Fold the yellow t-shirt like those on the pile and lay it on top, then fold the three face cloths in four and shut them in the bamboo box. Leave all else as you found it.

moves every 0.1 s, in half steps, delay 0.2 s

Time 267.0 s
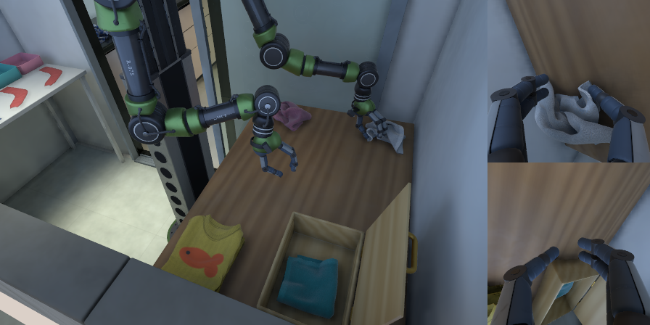C544 R519672417550585482586452516028t500477645i512522646m488522646e421626426 L611694481534577445460564566059t500538645i512462647m488462646e517620517

L472502490
L467504491
L465504490
L465504490t500503500
L473504493
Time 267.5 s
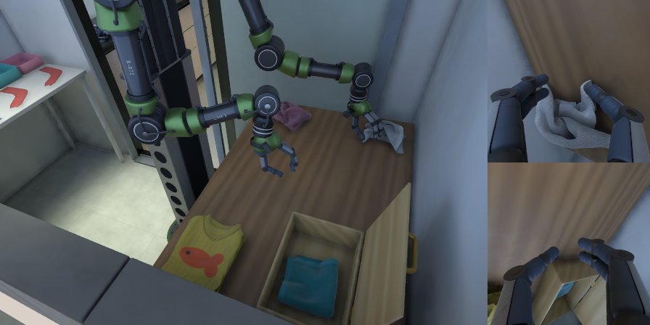C544 R519672417550585482586452516028t500477645i512522646m488522646e421626426 L606694479534577445460564566059t500539646i512462647m488462646e512622517

hold
hold
L496502499t500504500
hold
hold
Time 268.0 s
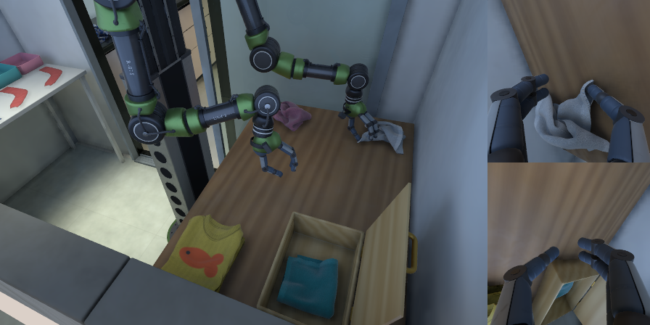C544 R519672417550585482586452516028t500477645i512522646m488522646e421626426 L603694478534577445460564566060t500539646i512462647m488462646e509623517

Lt500504500
R496500499 L496504499
R493502496503502499500 L489504496
R488502492505506497500 L480504491
R483504488505508497500 L470504488
R480504485505508497500 L465504486500498500500
R476506483505510497500 L461504485
R476506483506510496500 L459504484
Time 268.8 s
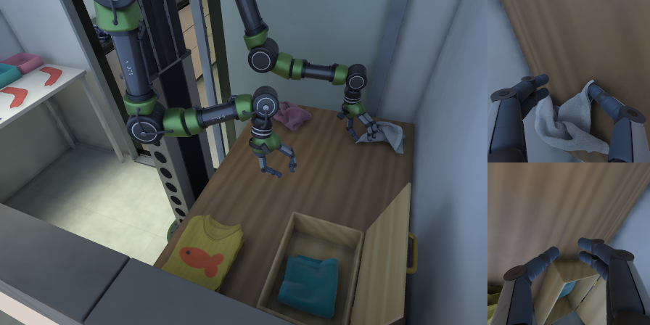C544 R518672416550585483586451512028t500477645i512522646m488522646e418626426 L600694477534577445460564566060t500539645i512462647m488462646e506624518

R475506481506512496500 L457504483
R471506480506512496500 L455504483499498502500
R472506478508514494500 L451504481
R469506479508514494500 L450504479
R470506477508514494500 L448504478
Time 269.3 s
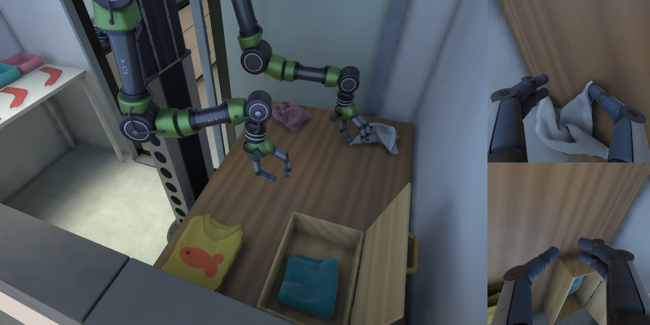C544 R513673412551584483586449504028t500477645i512522646m488522646e413625428 L592694474534577446459564565060t500539645i512462647m488462646e499625519

R470506477508514496500 L448504478
R470506477508514496500 L446504478500498500500
R470506477508514496500 L444504477
R469508479508514494500 L443504476
R469506479508514494500 L443504476499498502500
